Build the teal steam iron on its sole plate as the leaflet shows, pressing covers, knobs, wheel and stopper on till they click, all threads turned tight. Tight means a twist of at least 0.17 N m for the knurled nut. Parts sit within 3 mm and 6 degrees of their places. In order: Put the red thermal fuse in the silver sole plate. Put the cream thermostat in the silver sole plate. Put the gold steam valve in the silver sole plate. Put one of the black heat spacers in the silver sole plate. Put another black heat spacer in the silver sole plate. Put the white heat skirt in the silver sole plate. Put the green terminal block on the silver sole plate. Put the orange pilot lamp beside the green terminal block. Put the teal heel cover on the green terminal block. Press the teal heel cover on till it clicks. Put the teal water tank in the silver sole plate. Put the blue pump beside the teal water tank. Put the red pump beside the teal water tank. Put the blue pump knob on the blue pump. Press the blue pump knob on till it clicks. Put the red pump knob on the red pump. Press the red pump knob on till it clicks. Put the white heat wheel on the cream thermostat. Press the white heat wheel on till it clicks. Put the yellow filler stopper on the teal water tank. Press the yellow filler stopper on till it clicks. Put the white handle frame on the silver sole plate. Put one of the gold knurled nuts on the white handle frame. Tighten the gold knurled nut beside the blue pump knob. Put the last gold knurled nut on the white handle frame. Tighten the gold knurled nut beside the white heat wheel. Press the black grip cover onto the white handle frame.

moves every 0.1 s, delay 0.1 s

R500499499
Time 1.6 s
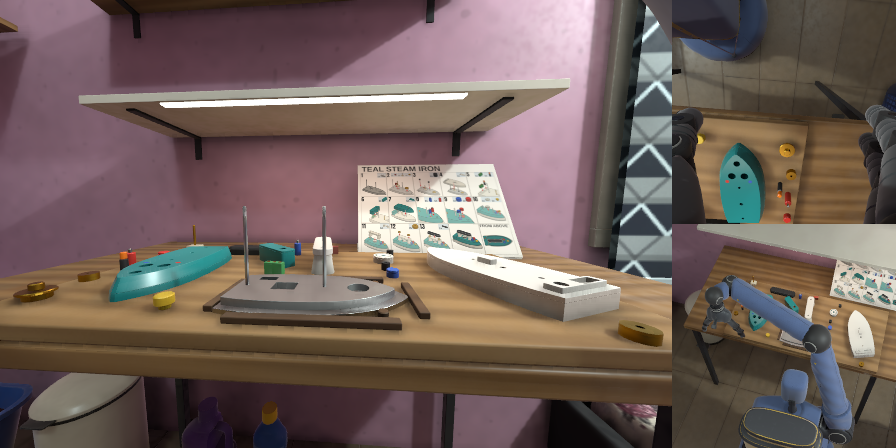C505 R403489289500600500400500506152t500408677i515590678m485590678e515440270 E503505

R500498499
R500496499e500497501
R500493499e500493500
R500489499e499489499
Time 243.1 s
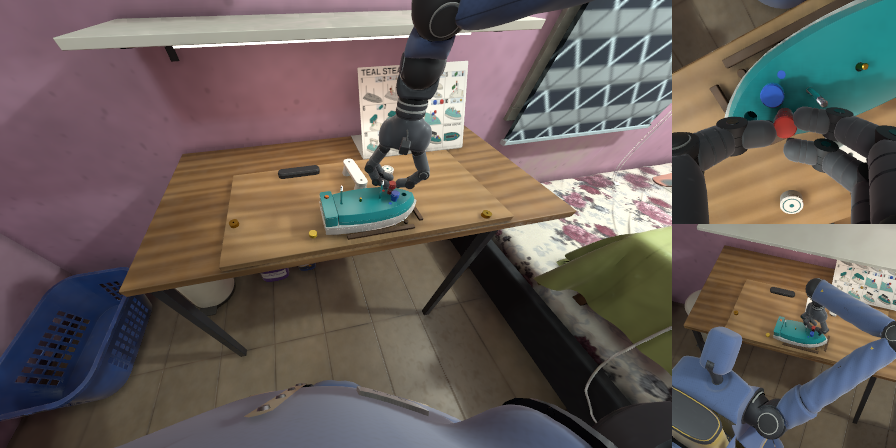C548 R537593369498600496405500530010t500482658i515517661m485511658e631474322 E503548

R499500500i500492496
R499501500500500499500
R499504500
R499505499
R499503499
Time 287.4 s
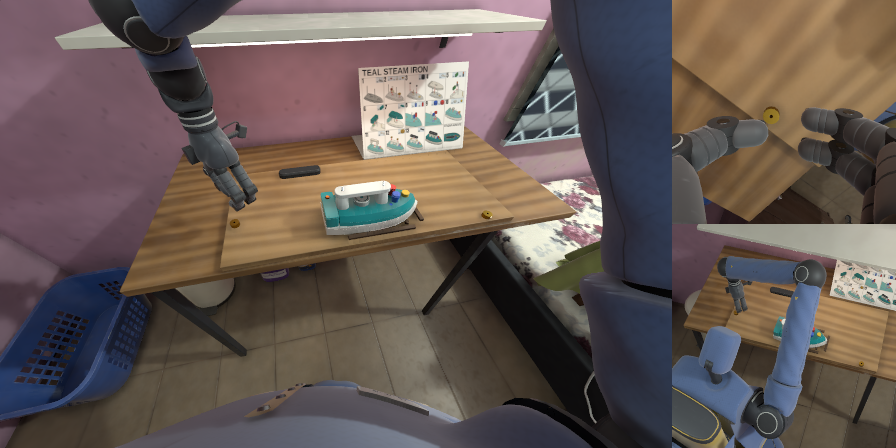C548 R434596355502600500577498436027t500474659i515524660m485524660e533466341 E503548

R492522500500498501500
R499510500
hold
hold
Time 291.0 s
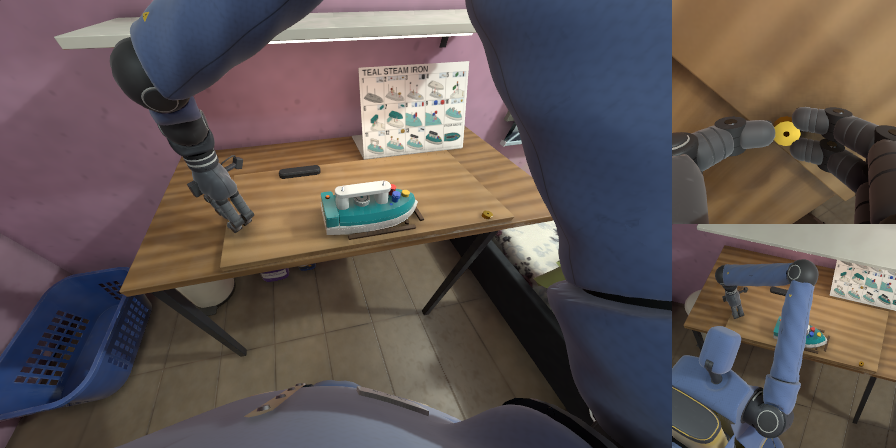C548 R431610355501600501579500439013t500481658i515516660m485516661e529473346 E503548

hold
R499499499
hold
hold
R499498499i500496498
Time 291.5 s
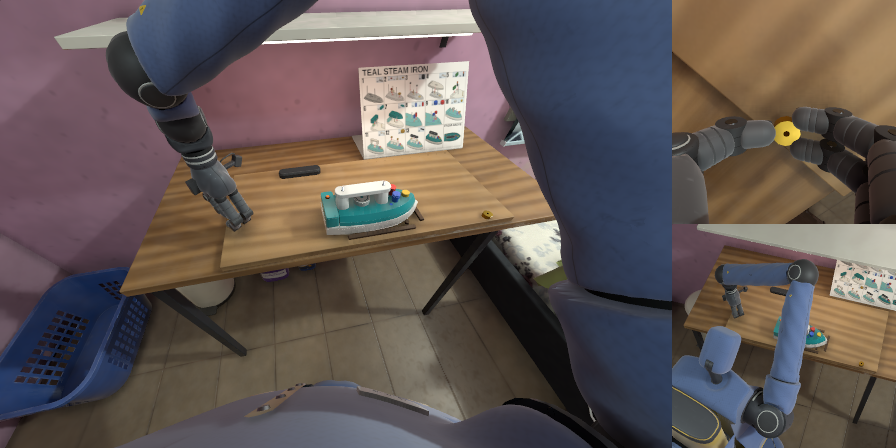C548 R431610354501600500579500439013t500481658i515516660m485517660e529473345 E503548

Rm500495497
Rt500504498
hold
hold
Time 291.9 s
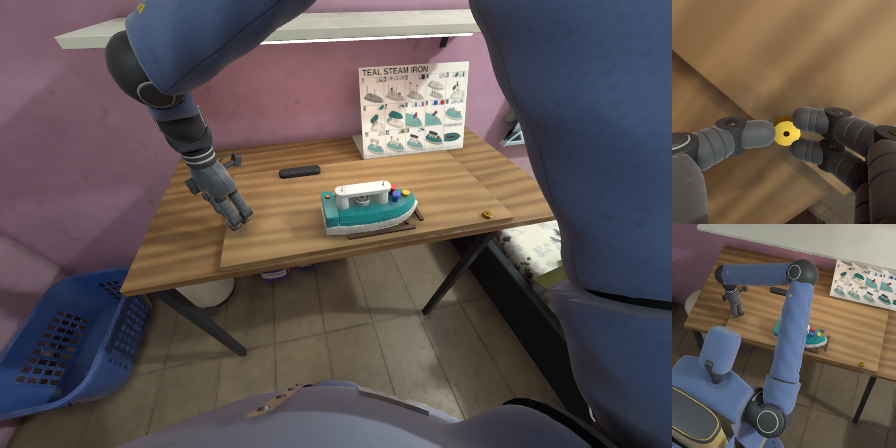C548 R431610354501600500579500439013t500481658i515516660m485516660e529473345 E503548

R500484499e504491494
R500468499e508481488
R504451499500498500500e514472483
R511446499500494500500e520469480
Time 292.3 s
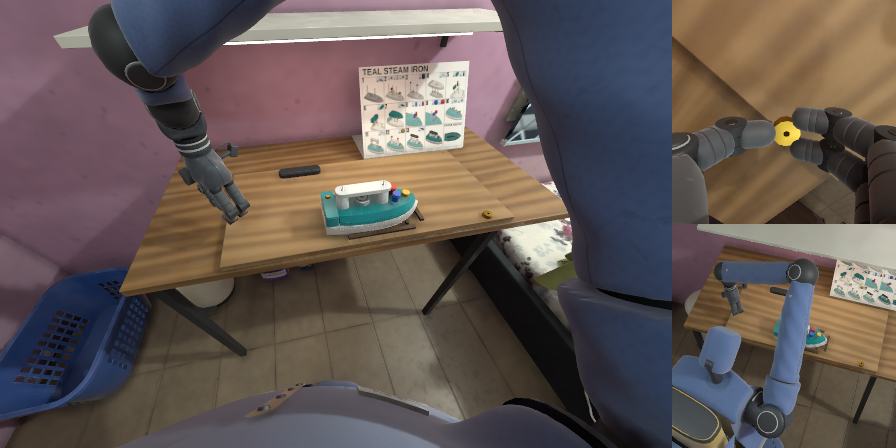C548 R431601354501600501580500439013t500481658i515516660m485516660e531469342 E503548

R528455501500484500500
R546470503501474500500
R559483504501468499500
R564491504500465499500e552479483
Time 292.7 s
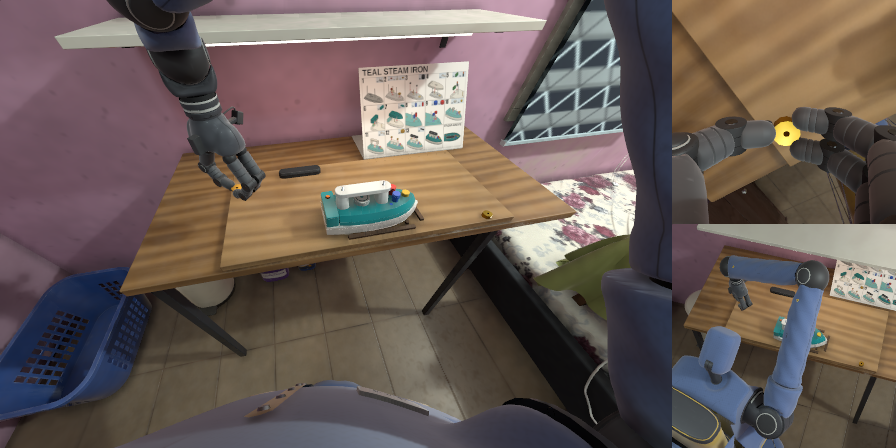C548 R448584356500600502595500470013t500481658i515516660m485516660e550453333 E503548

R565494504500464499500e552481482
R564494504500463499500e552483480
R564494504501463498500e550485478
R564494504501463498500e548488477
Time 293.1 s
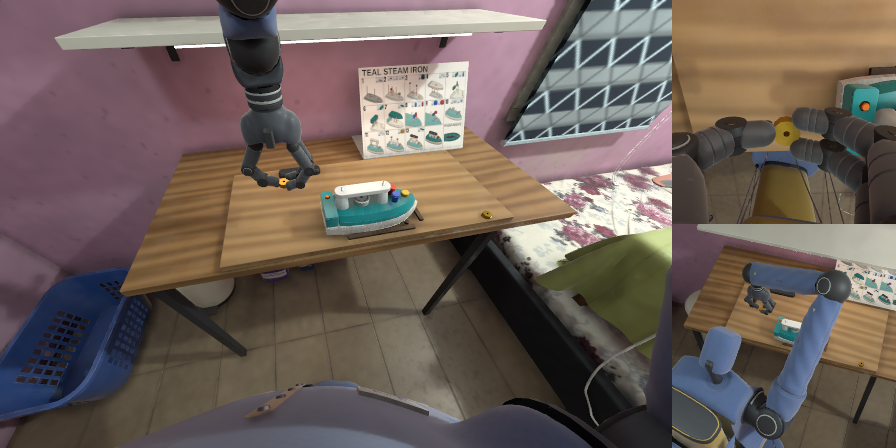C548 R473582357500600502599500516013t500481658i515516660m485516660e567447326 E503548

R564493505501463498500e548489475
R564494505500463498500e547490473
R564494504500463498500e546492472
R564494504501464498500e547496473
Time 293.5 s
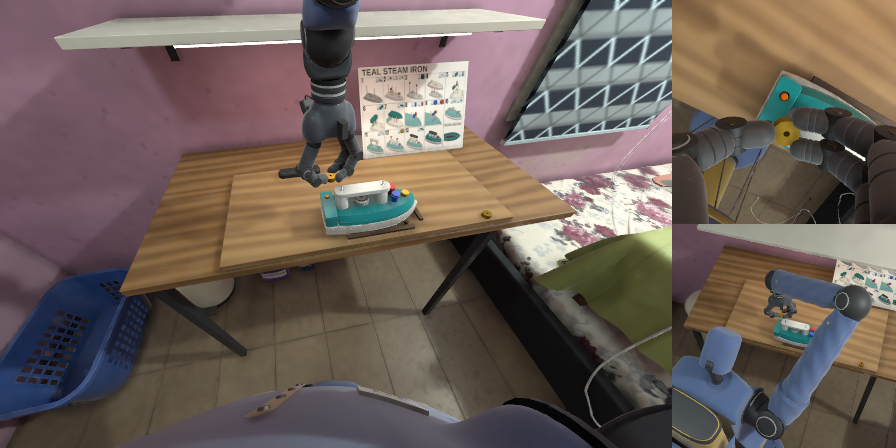C548 R504580360500600503571498570013t500481658i515516660m485516660e594441312 E503548

R560495504501466498500e552509483
R553497504501469498500e553520494
R538502503500478498500e542523503
R522506502500487498500e523516505
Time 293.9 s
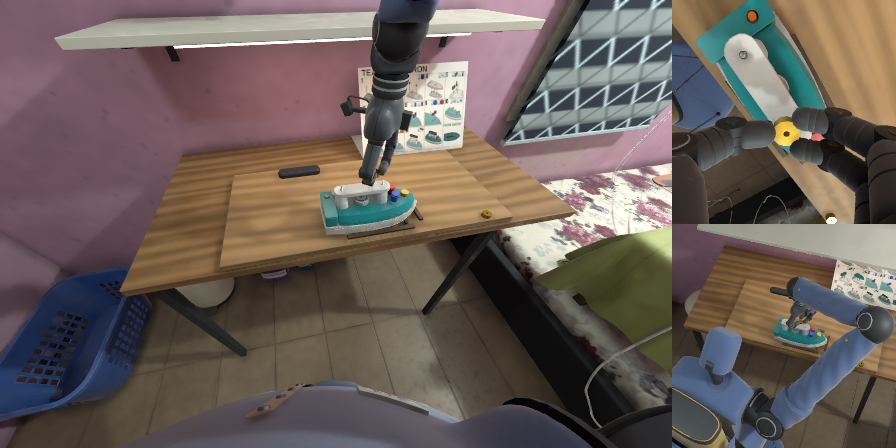C548 R526579361499600503535497593013t500481658i515516660m485516660e615447307 E503548

R508505500500494498500e507508504
R501500499e501502502
hold
hold
